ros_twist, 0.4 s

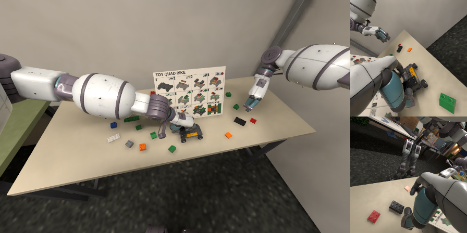R 724 -356 127, 0 -1 -100, -85 53 -1, 26, tips 24 26 133, 25 90 135, 9 55 93. L 566 7 62, 17 6 -98, -33 94 0, 13, tips 24 -34 133, 26 -80 136, 9 -55 79. Base. Head 6 51. Camera 218 8 605, 63 7 -77, 11 -99 0

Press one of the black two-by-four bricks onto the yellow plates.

right_twist: {linear: {x: 0.000, y: 0.000, z: 0.000}, angular: {x: 0.00, y: 0.00, z: 0.00}}
right_gripper: {position: 0.026}
right_thumb: {thumb_x: 0.000, thumb_y: 0.000, thumb_z: 0.000}
right_index: {index_x: 0.000, index_y: 0.000, index_z: 0.000}
right_middle: {middle_x: 0.000, middle_y: 0.000, middle_z: 0.000}
left_twist: {linear: {x: 0.004, y: -0.003, z: -0.027}, angular: {x: 0.05, y: 0.17, z: -0.09}}
left_gripper: {position: 0.000}
left_thumb: {thumb_x: 0.000, thumb_y: 0.000, thumb_z: 0.000}
left_index: {index_x: 0.000, index_y: 0.000, index_z: 0.000}
left_middle: {middle_x: 0.000, middle_y: 0.000, middle_z: 0.000}
cmd_vel: {linear: {x: 0.000, y: 0.000}, angular: {z: 0.000}}
head: {pan: 0.00, tilt: 0.00}
